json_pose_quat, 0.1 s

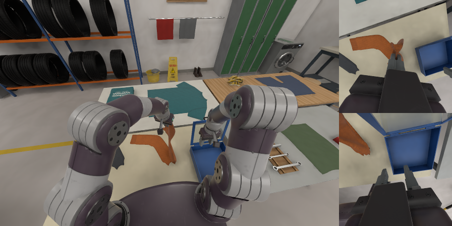R 321 -283 1064, -1 0 -100, 0 -100 0, 46. L 451 -75 1122, 30 -17 -94, -49 -87 0, 4. Base. Camera 22 -16 1655, 69 -12 -71, -18 -98 0
{"right": {"position": [0.321, -0.283, 1.064], "rotation": [0.000, -1.000, 0.000, 0.004], "gripper": 0.046}, "left": {"position": [0.451, -0.075, 1.122], "rotation": [0.043, 0.952, -0.252, 0.167], "gripper": 0.004}, "base": [0.000, 0.000, 0.000]}

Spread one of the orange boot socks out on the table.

{"right": {"position": [0.320, -0.283, 1.064]}, "left": {"position": [0.481, -0.049, 1.102], "rotation": [0.040, 0.953, -0.252, 0.163], "gripper": 0.000}}
